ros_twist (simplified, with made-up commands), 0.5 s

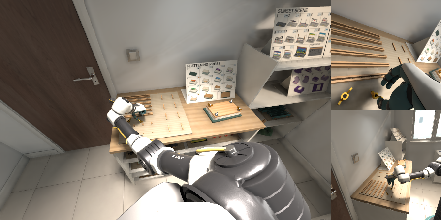R 588 -272 72, -1 -1 -100, 34 -94 0, 26, tips 15 27 125, 23 67 125, 6 68 125, -10 40 66, -22 39 59. Base. Head -40 46. Camera 56 -53 708, 53 -44 -72, -64 -77 0

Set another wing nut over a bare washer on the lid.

twist: {linear: {x: -0.014, y: -0.013, z: -0.009}, angular: {x: 0.00, y: 0.00, z: -0.03}}
gripper: {position: 0.026}
thumb: {thumb_x: 0.000, thumb_y: 0.000, thumb_z: 0.000}
index: {index_x: 0.000, index_y: 0.000, index_z: 0.000}
middle: {middle_x: 0.000, middle_y: 0.000, middle_z: 0.000}
ring: {ring_x: 0.000, ring_y: 0.000, ring_z: 0.000}
little: {little_x: 0.000, little_y: 0.000, little_z: 0.000}
cmd_vel: {linear: {x: 0.000, y: 0.000}, angular: {z: 0.000}}
head: {pan: 0.00, tilt: 0.00}
